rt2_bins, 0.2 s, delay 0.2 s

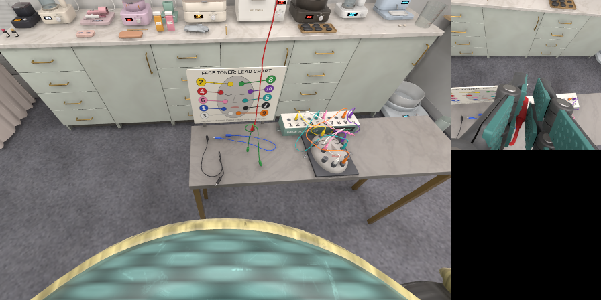R 732 -139 750, 63 -19 -76, -27 -96 1, 11. Base. Camera 122 5 809, 60 0 -80, 0 -100 0

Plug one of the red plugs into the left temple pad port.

0 127 130 128 128 128 128 251 128 128 128
